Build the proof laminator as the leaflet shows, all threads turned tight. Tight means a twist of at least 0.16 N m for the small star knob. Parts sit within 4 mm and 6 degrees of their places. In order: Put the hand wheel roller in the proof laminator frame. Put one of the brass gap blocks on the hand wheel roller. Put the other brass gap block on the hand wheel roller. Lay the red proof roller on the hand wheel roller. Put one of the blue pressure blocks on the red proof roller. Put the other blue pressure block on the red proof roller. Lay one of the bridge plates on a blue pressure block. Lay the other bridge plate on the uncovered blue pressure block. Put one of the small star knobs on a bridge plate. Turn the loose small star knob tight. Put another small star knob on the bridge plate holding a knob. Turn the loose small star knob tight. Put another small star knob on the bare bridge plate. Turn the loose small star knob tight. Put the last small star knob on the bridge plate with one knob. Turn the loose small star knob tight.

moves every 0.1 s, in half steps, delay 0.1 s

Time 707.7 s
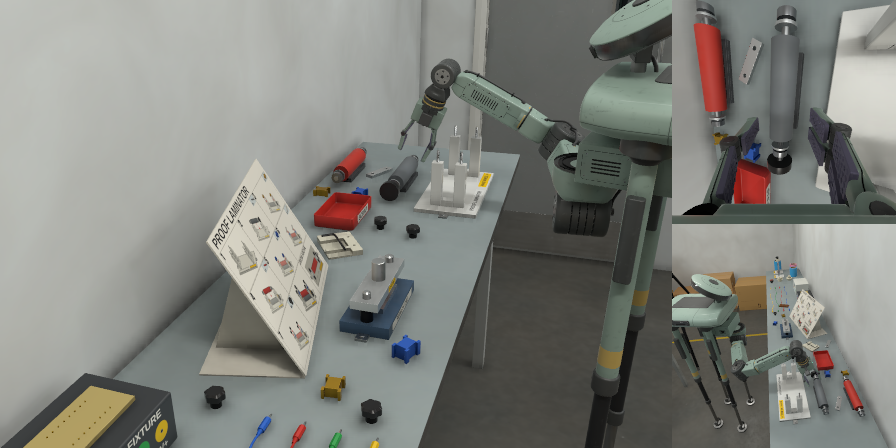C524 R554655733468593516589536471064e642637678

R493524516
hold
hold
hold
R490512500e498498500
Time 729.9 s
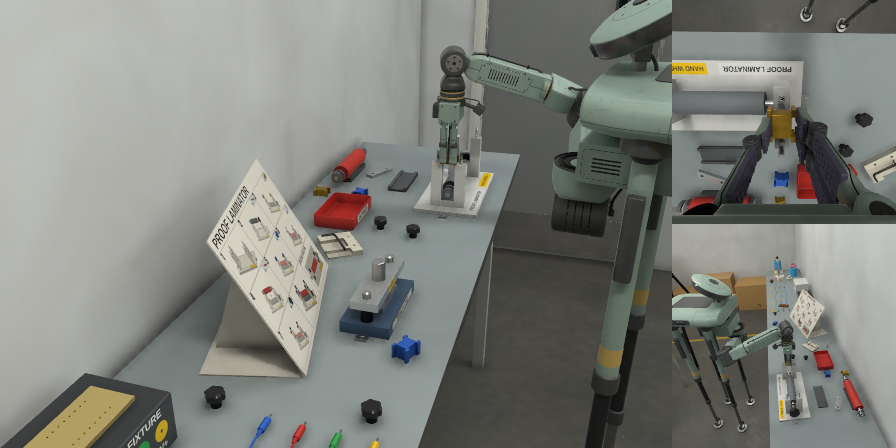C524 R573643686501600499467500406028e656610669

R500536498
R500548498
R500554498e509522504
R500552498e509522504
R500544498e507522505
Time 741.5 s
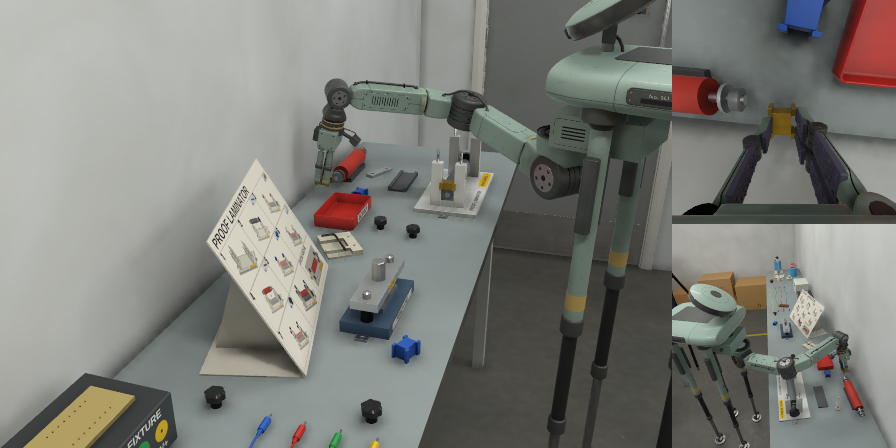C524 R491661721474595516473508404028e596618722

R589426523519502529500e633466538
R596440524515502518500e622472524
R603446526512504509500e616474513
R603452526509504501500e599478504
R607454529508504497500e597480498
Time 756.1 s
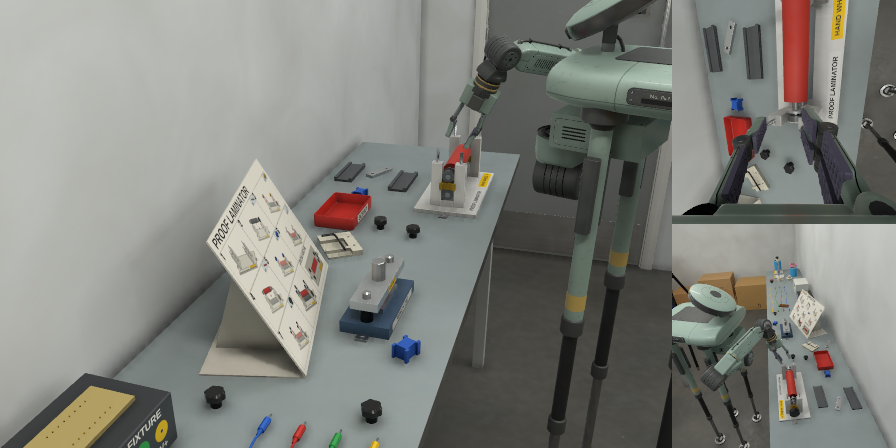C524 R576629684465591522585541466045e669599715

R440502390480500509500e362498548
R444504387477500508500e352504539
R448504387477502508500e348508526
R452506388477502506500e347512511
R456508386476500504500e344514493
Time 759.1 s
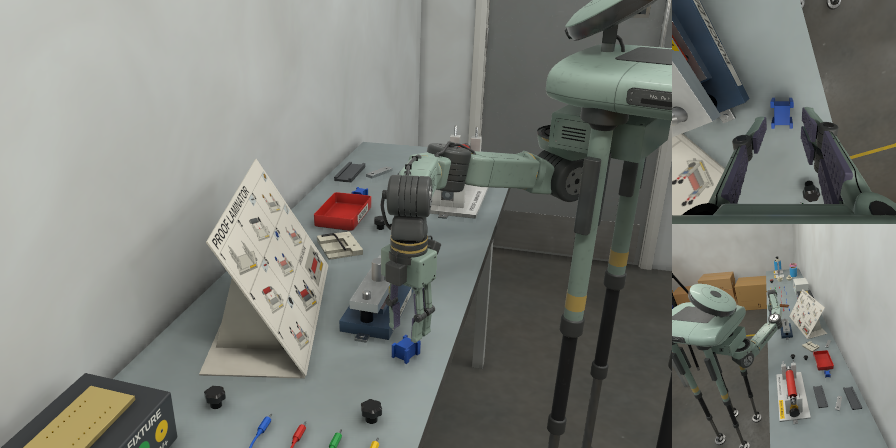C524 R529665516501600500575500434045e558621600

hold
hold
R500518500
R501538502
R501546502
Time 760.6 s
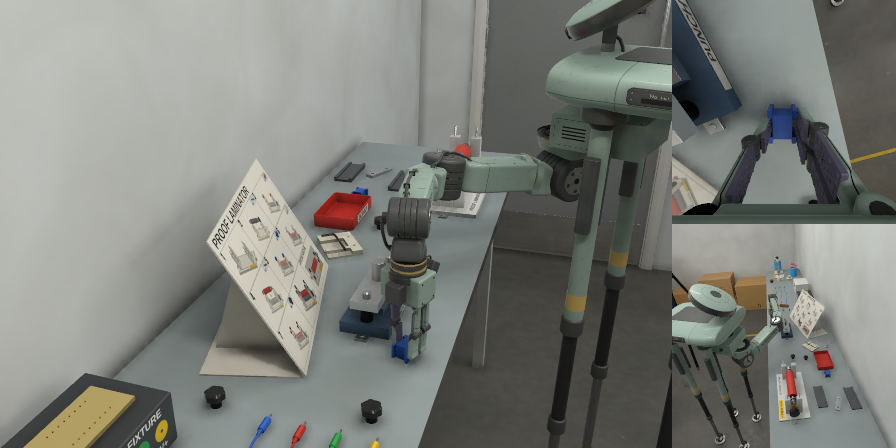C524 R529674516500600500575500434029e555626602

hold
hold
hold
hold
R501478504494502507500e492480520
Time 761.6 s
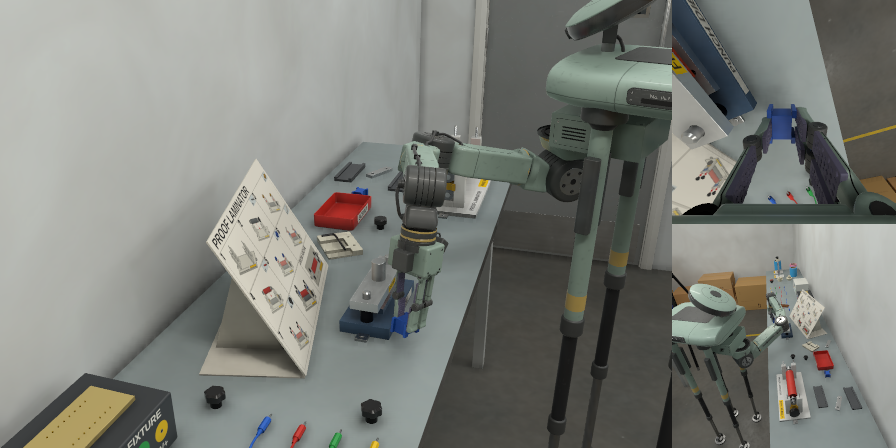C524 R531660525484597482571499430028e548616629

R520444606476518517500e502468644
R522450613483520511500e513470636
R522456613488522507500e523476620
R520460614491524503500
R521462616494524502500
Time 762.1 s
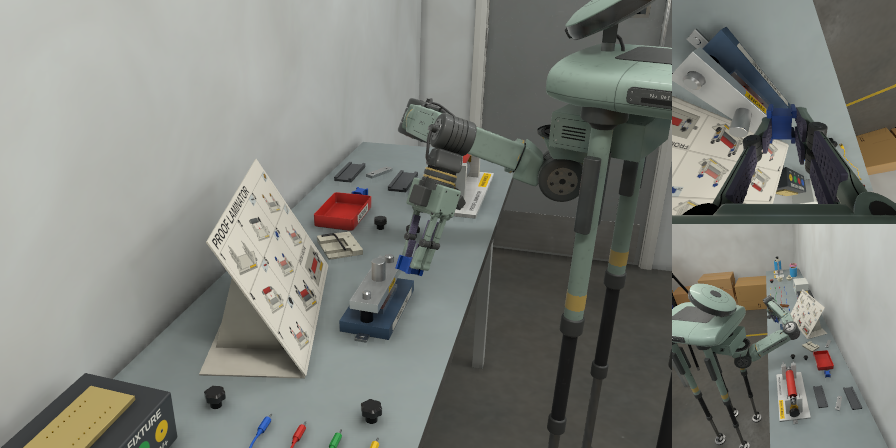C524 R537646555467589469558494418028e552609665

R523464621497526499500
R524468619499528496500e545490594
R525470621499528496500e553492593
R524472619501528496500e555496586
R525474621502530495500e558502583
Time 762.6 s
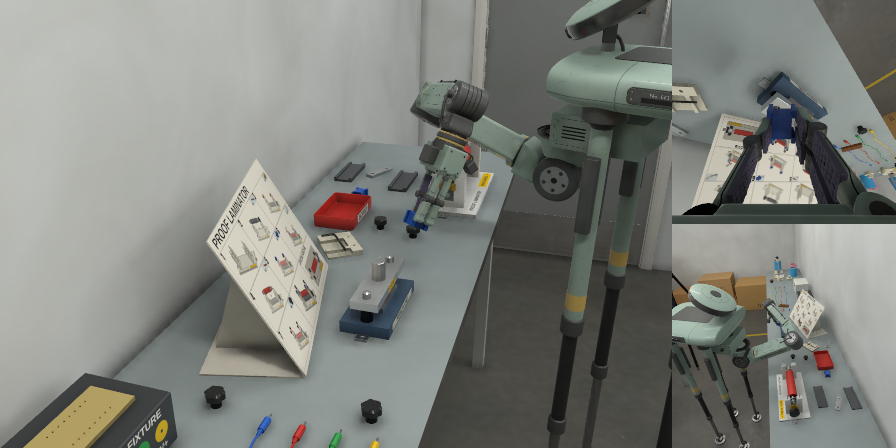C524 R544637587460588475536490407028e566608692

R525474621502530495500e562506577
R526476623504530494500e568508575
R528478624506530493500e572506569
R530480621506528493500e594492570
R530480623508528493500e608486567
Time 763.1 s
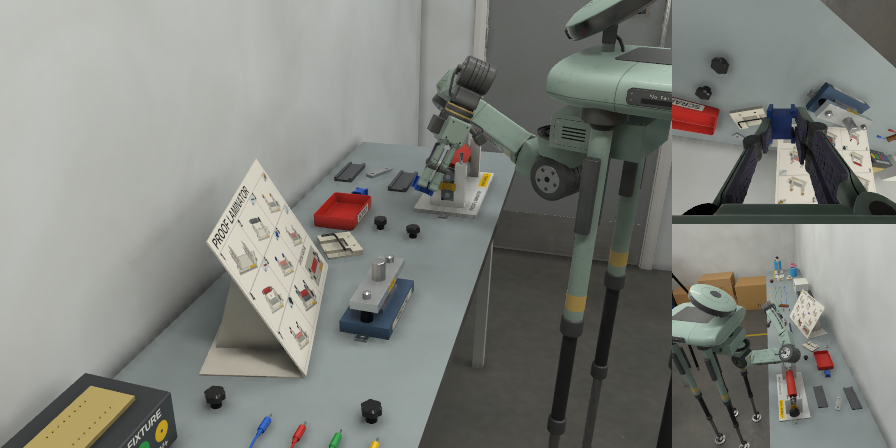C524 R550631617458590487512491401028e580610708

R532482622509528490500e619482557
R534484622508528486500e622486547
R536484621507526485500e628484536
R537488618506524483500e636478523
R541490623506524476500e631482514
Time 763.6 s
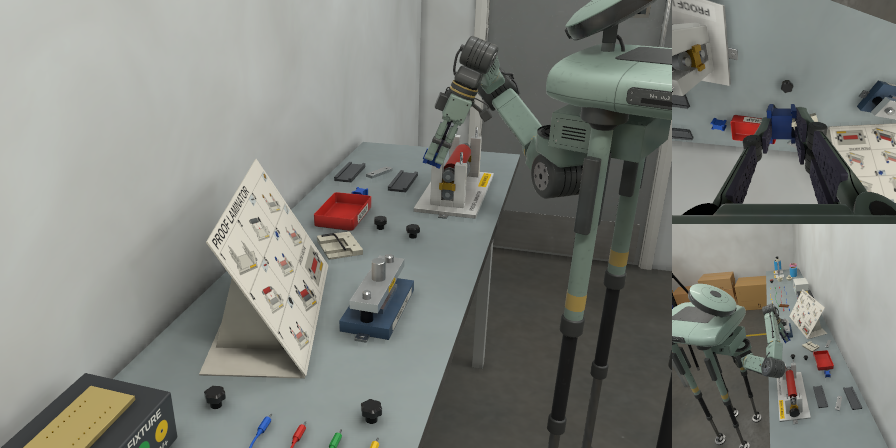C524 R560626653467594503484498401028e620605725

R543494623500520470500e613492506
R543502616495518468500e601492497
R539522601490514467500e582502498
R533546577488510473500e564506496
R519556546491506482500e544508497
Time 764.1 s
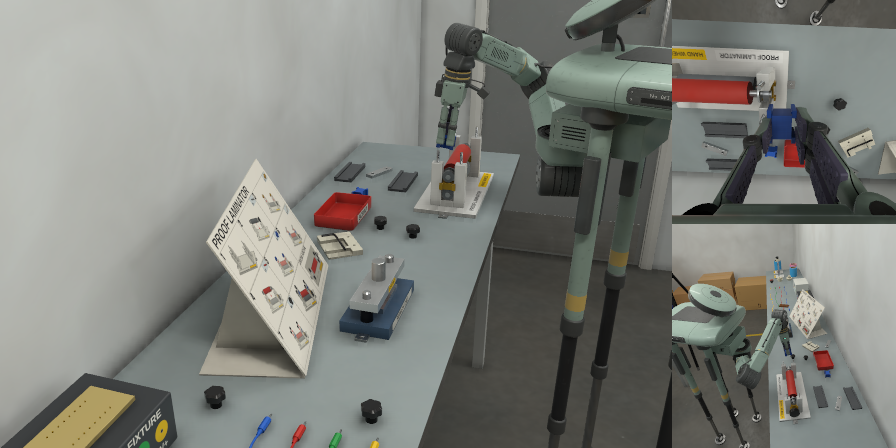C524 R571629682494600502468500405028e646605725

R509554518e524514502
R501536504e510512503
R498514501
hold
hold
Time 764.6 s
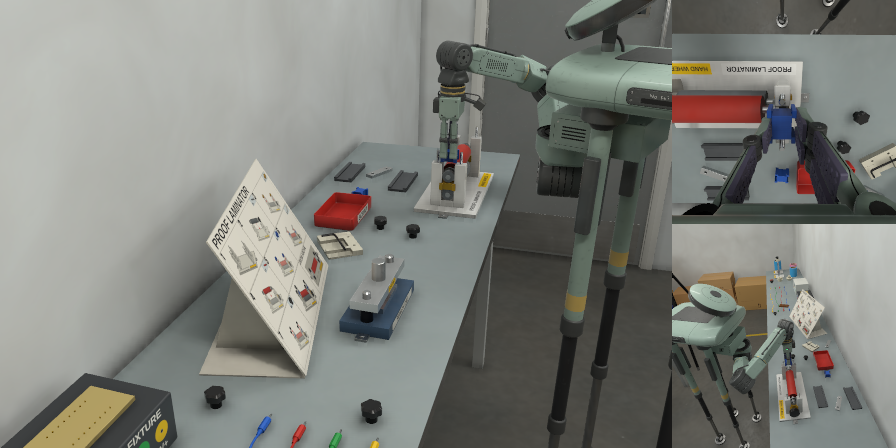C524 R573639687500600500466500406028e649608725

R499504498
R499510498
R500512500
R500514500
R500516500
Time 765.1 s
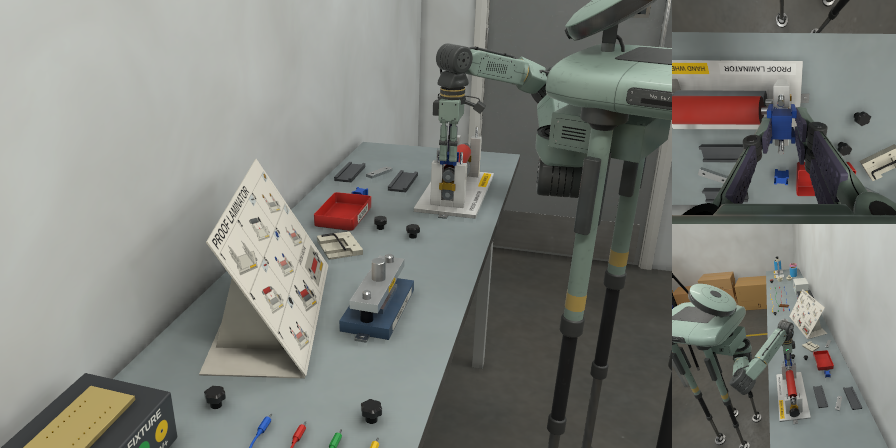C524 R573641686500600500466500406028e649609726

R499518498
R499518498
R499516498
R499510498498500501500
R499504498
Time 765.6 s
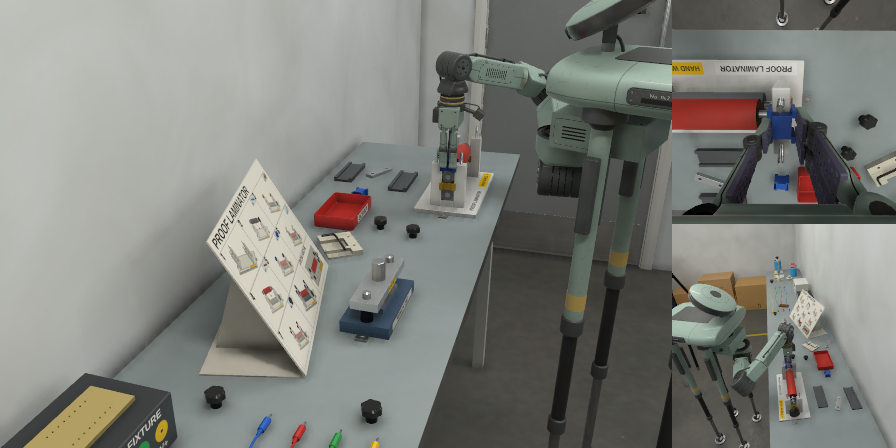C524 R573645686500600500466500406028e649611727

hold
hold
R500500500
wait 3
R500500500500500500513
hold
hold
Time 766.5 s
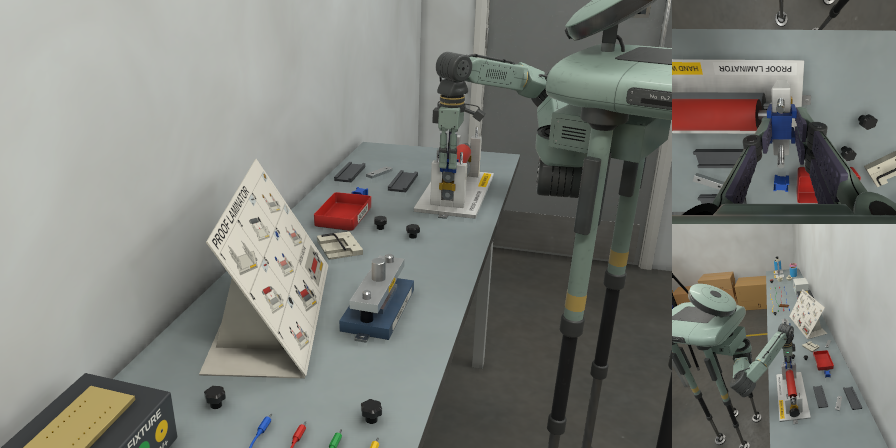C524 R573645686500600500466500406030e650611727

hold
hold
hold
R499492498
R499472498
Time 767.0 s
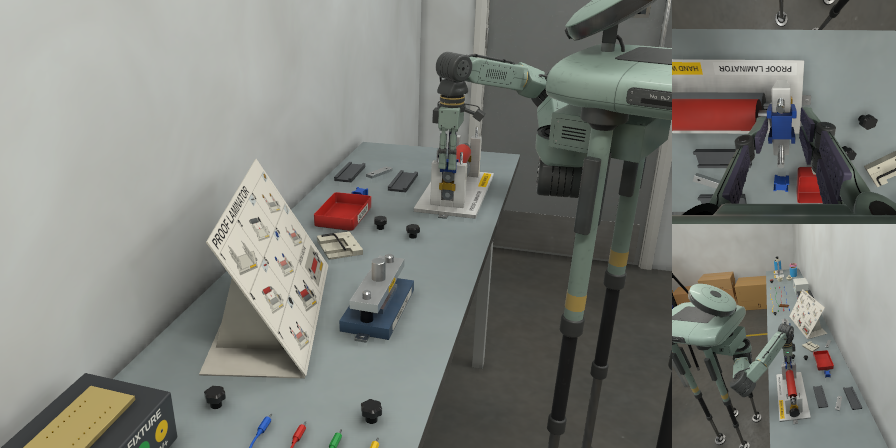C524 R573645686500600500466500406041e649611727

R492456501504496505504
R474454510513488517500
R452466520520480527500
R431486527526468531500e479512508
R418506532529458526500e471522513
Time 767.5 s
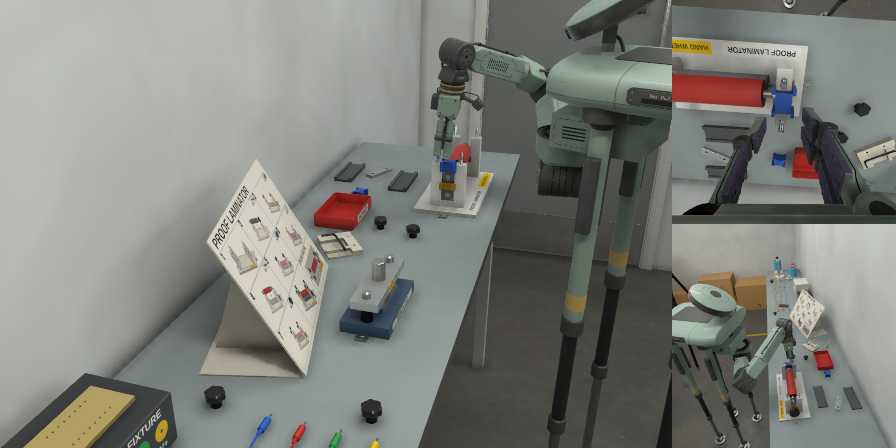C524 R565636689485598510477506403045e646610727

R416518533527450516500e462526514
R419522530524446508500
R424524530522446501500
R426528529520444497500
R427532529521444494500e455522506
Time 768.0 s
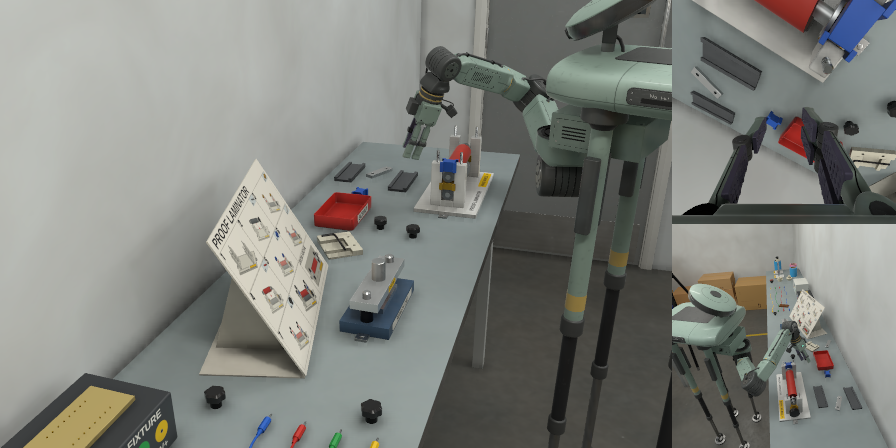C524 R544640698469593519523527406045e634617730

R427534529520444491500e455518504
R427538527519442487500e449518501
R427544527513442484500e444522499
R433550527507448478500e437520496
R439554525500454470500e426518491
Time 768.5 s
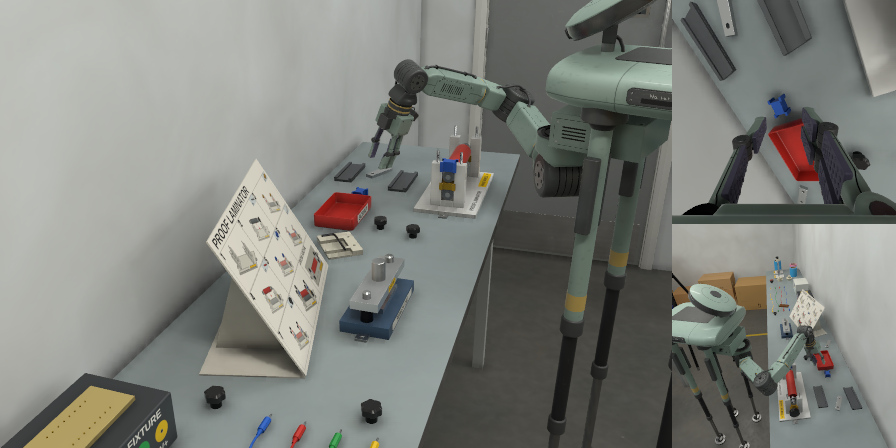C524 R524651705471594516569533436045e618622730

R449560519491460463500e417516483
R466556512484470463500e422512480
R481542507486480469500e444496480
R494526502491490480500e469486486
Re489488493
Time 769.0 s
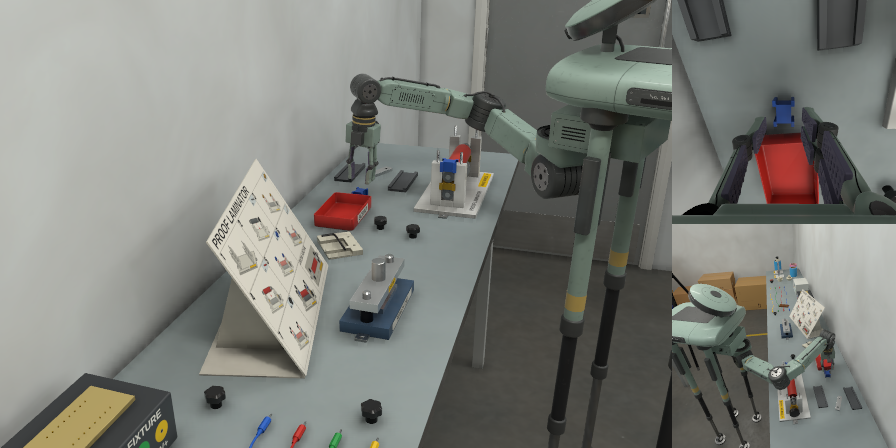C524 R514664709498600501591502458045e601623725

R500504500
hold
hold
hold
R500518500
R500536500
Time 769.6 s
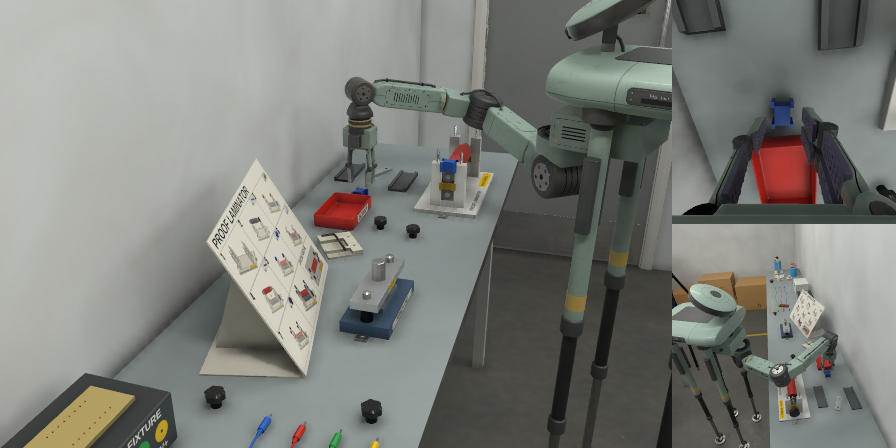C524 R514665709500600500591500458045e601623725

R500544500
R500536500
R500520500
R500506500
hold
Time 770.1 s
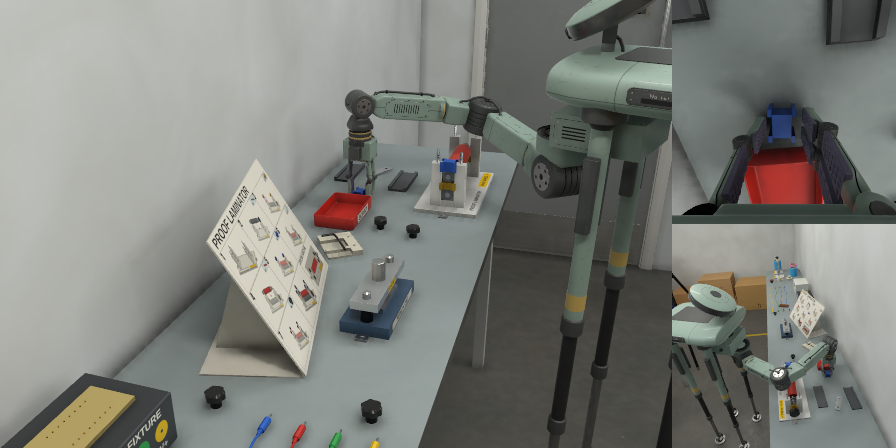C524 R514674709500600500591500458045e602628726

R500500500500500500475
hold
hold
hold
hold
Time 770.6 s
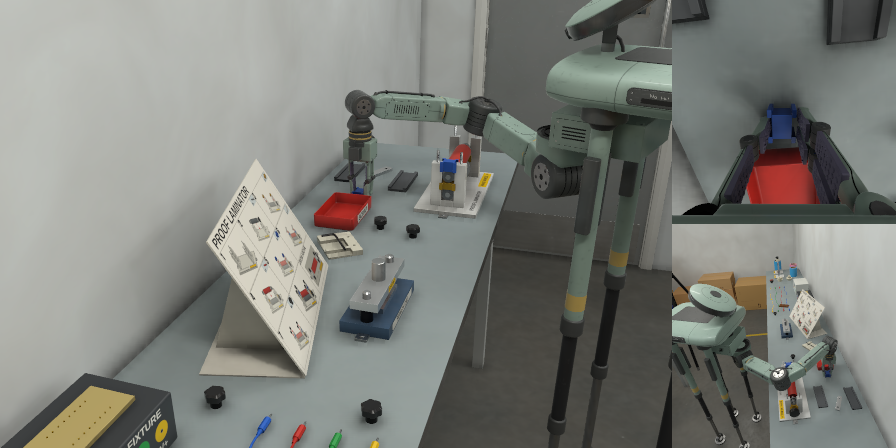C524 R514674709500600500591500458029e602628726

hold
hold
hold
hold
hold
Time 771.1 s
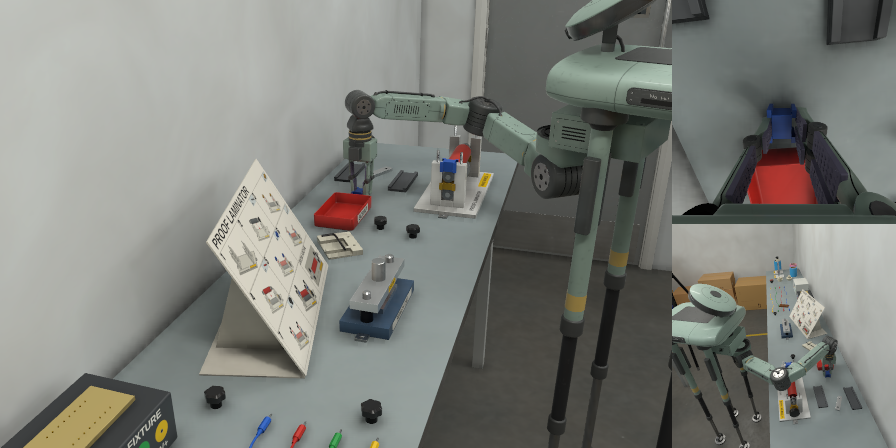C524 R514674709500600500591500458028e602628726

R503486503504502505500e516484503
R508470505507504514500
R526456514515512529500
R542450523521518539500
R560442531521528541500
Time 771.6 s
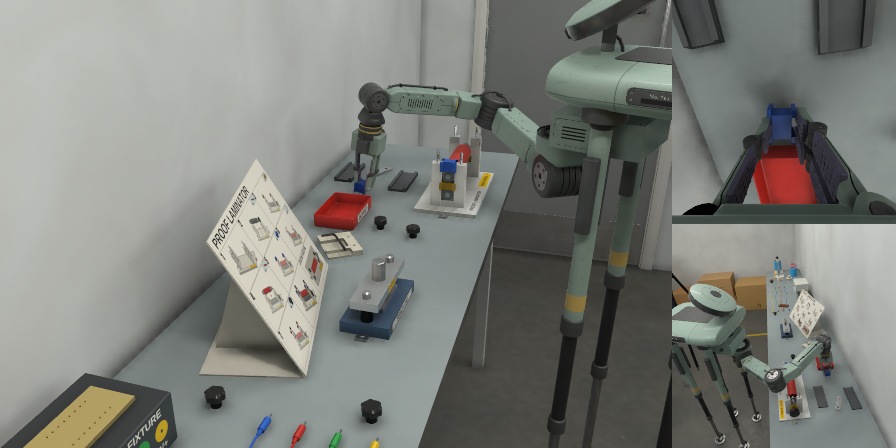C524 R519665712480597512585523452028e616623730

R573436535516536539500e625480510
R583436540508544533500e621480500
R589436544501550525500e608482492
R591438545494554517500e591482486
R592442543490556512500e583482482
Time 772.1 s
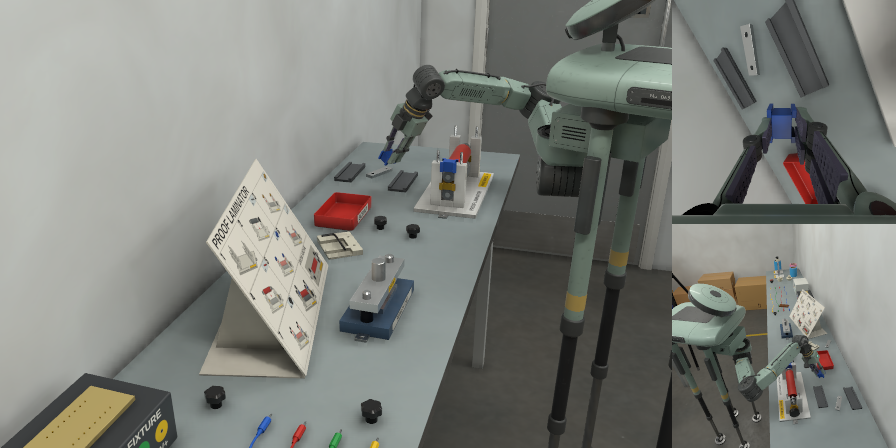C524 R542648723463588531548547426028e648619729

R592446543487556511500e573484479
R593446545484556510500e568480475
R596448546483556506500
R600450546482556502500
R601456544475552496500
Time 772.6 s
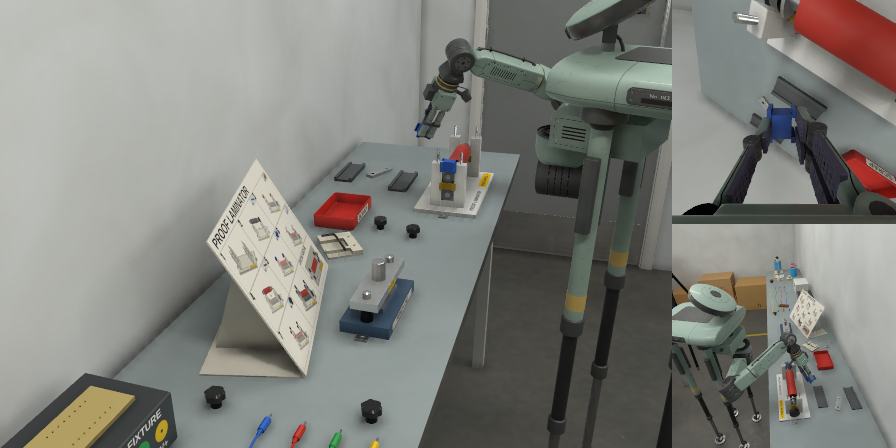C524 R568633734473589536499537407028e667614723

R601460544469550490500e540456464
R596470541462542482500e529442462
R588486536456532480500e509460478
R561518527459522481500e496494499
R538546516467514485500e495502504
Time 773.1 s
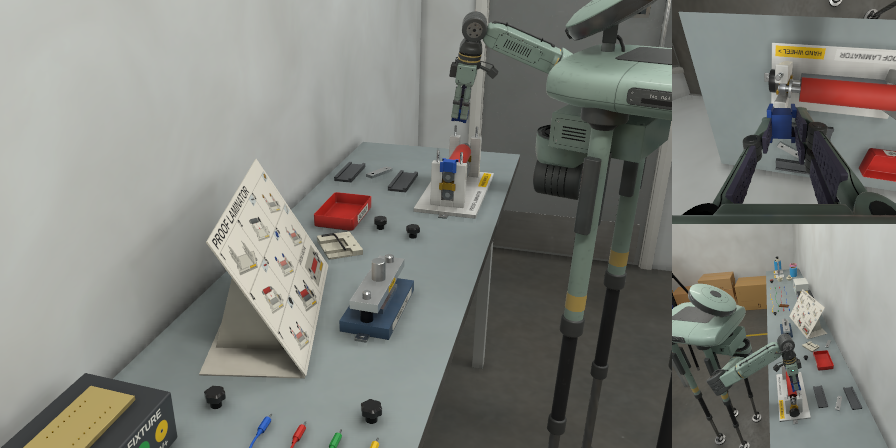C524 R592629744496600508469507405028e673607717

R517554505481506490500e505496496
R504548501e511500494
R500528500
hold
hold
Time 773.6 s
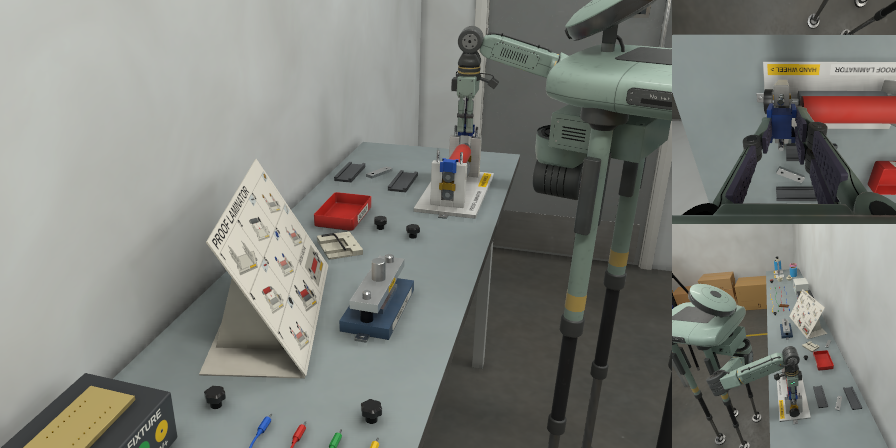C524 R594638745500600500466500406028e674607716

hold
R498506501
R499510503
R499512503
R500514500
R500518500
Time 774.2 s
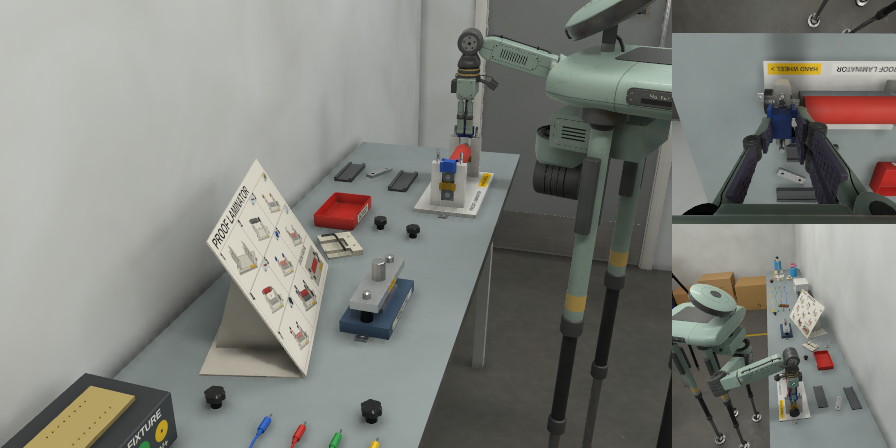C524 R594641746500600500466500406028e675608717

R501520502
R501518502
R500516500
R500510500
hold
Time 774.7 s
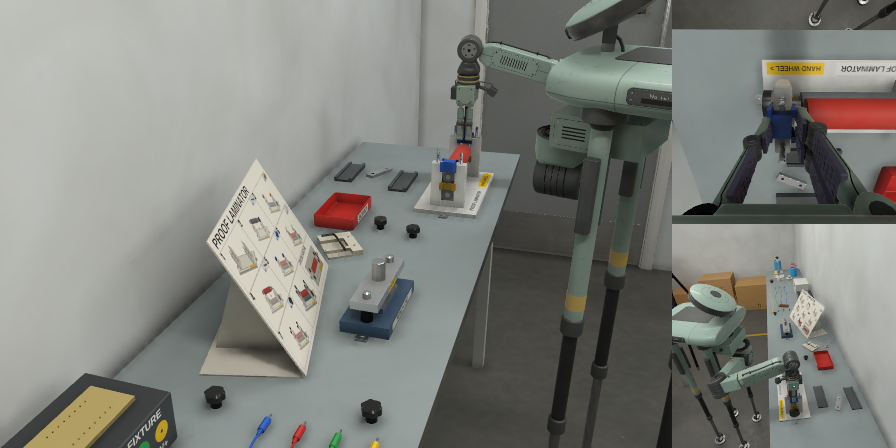C524 R594645746500600500466500406028e675611717

hold
hold
hold
R501502502
hold
hold
R500500500
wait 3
R500500500500500500513
hold
hold
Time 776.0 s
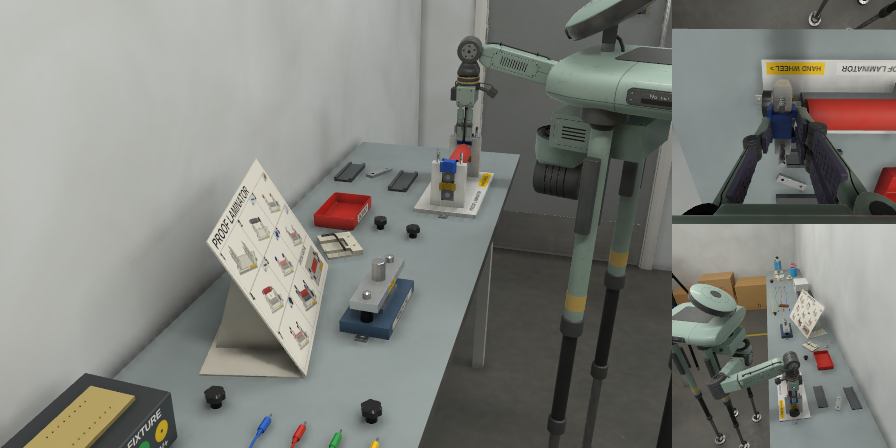C524 R594645746500600500466500406032e675611717

hold
R500492500
R501472502
R497450503505498502500
R489432506522492509500e503468484
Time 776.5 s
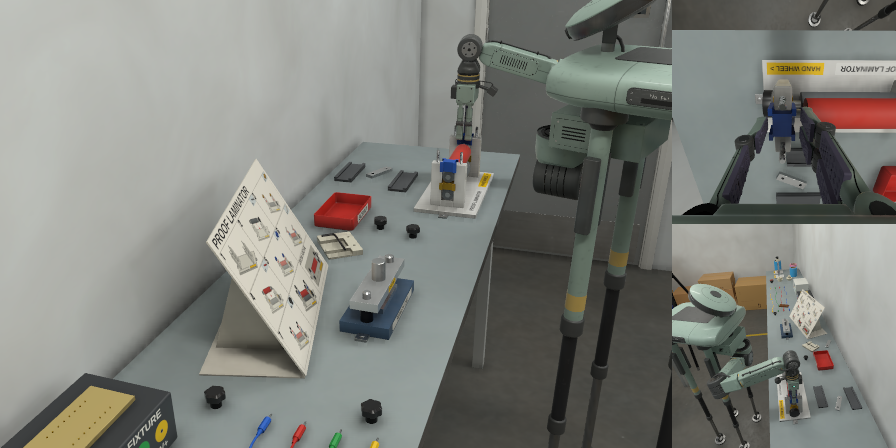C524 R594641746500600501466500406041e674609717

R468436512537484514500e506470483
R434462518544474516500e491488499
R405496526541466513500e472504517
R391526529532456507500e456520531
R391546529524450502500e446530539
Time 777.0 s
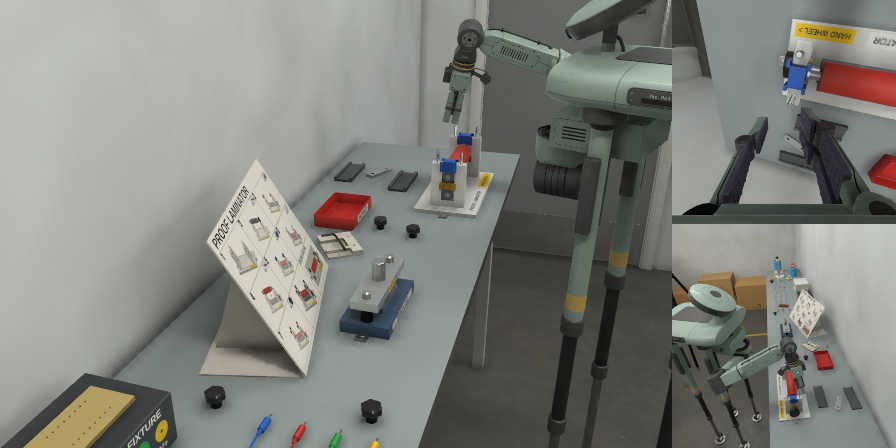C524 R578632751485594531487529405041e669606718

R393558528519446495500e438532540
R396566525515446488500e430530536
R400572524510446486500e423534535
R405576524502446482500e414538532
R410580522494450477500e397536527
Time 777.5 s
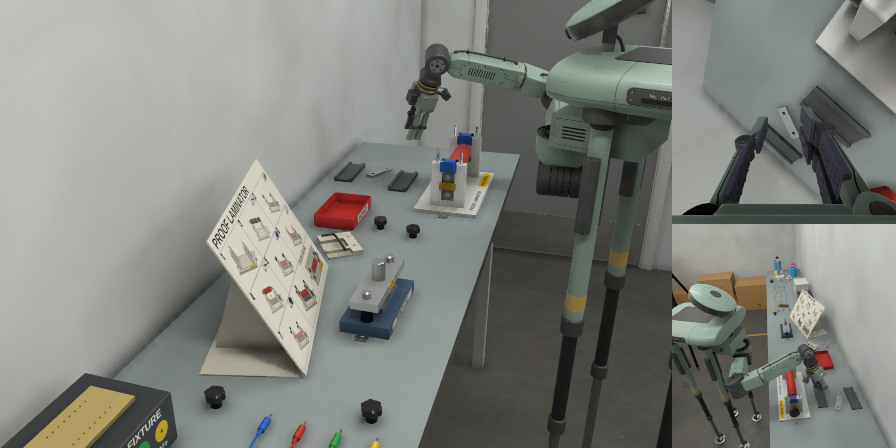C524 R550648758476591533536540416041e649615728

R418580520483458472500e382534520
R431574515471468468500e367530510
R451562507467478467500
R474546503471486474500
R487532500481492483500
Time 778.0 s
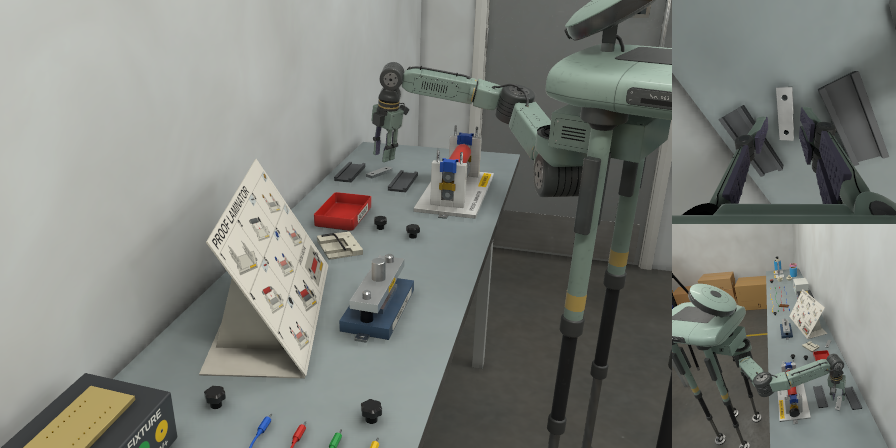C524 R532666762495600506568508427041e617623730

hold
hold
R500500500500500500500
hold
hold
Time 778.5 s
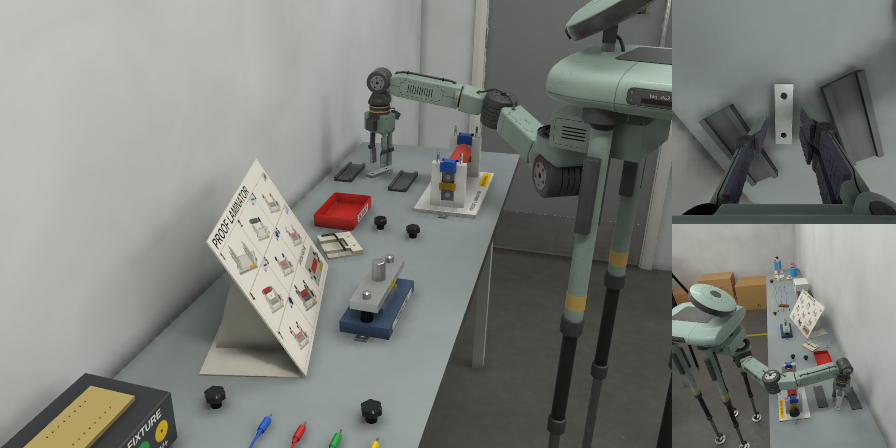C524 R531669762500600500570500428041e614624729

R500516500
R500530500
R500536500
R500530500
R500520500
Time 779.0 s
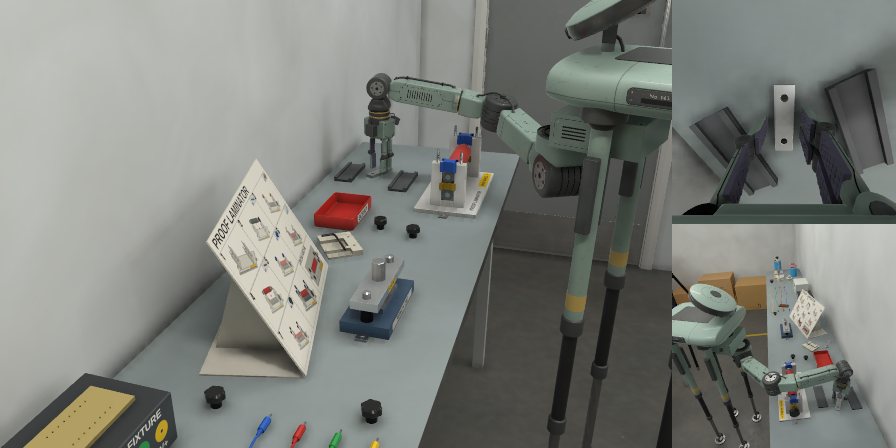C524 R531675762500600500570500428041e614628730

hold
hold
R500498500500500500476
hold
hold
